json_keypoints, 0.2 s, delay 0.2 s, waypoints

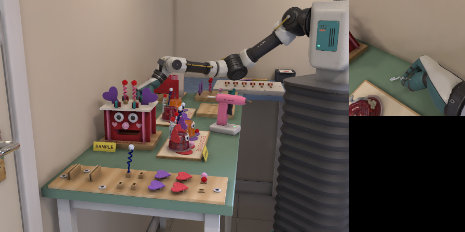R 543 -531 41, 25 44 -86, 79 -61 -9, 0, tips 15 35 125, 16 56 126, 7 44 72, -10 41 64, -22 39 58. Base. Camera 1346 811 434, -56 -78 -27, -81 58 0
{"arm": {"points": [513.8, -583.6, 145.0, 535.3, -524.7, 42.3, 551.1, -537.0, 40.5], "thumb": [15.0, 34.7, 124.8], "index": [16.0, 55.8, 125.7], "middle": [6.6, 43.7, 72.4], "ring": [-9.7, 40.7, 64.3], "little": [-21.6, 39.2, 58.1]}, "base": [0.0, 0.0, 0.000]}

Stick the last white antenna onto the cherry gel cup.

{"arm": {"points": [513.6, -583.7, 138.6, 535.4, -525.2, 35.7, 551.4, -537.6, 34.0], "thumb": [15.1, 36.1, 123.8], "index": [16.5, 52.9, 124.8], "ring": [-9.8, 40.8, 63.8], "little": [-21.4, 39.3, 57.4]}, "base": [0.3, -0.2, 0.001]}
